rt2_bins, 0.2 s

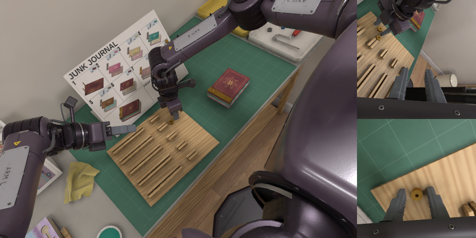R 543 -74 21, 0 1 -100, -88 48 1, 34. L 496 134 250, -32 -76 -57, -71 -21 67, 26. Base. Camera 118 250 831, 41 -33 -85, -77 -63 -13

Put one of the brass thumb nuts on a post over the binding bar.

0 128 128 128 128 128 128 254 128 128 128 128 128 128 194 128 128 128
